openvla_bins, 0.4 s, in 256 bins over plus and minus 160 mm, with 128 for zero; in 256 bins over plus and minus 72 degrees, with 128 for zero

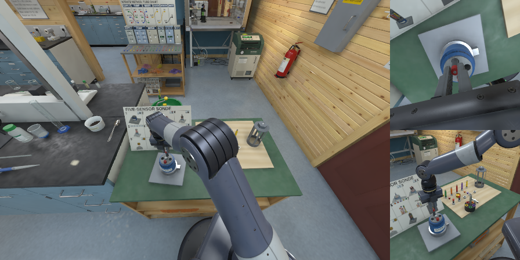R -158 113 706, 1 66 75, 99 8 -7, 13. Base. Head 33 49. Camera 774, 0 -66 -75

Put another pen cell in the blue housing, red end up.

128 134 134 128 128 128 0 128 128 128 128 128
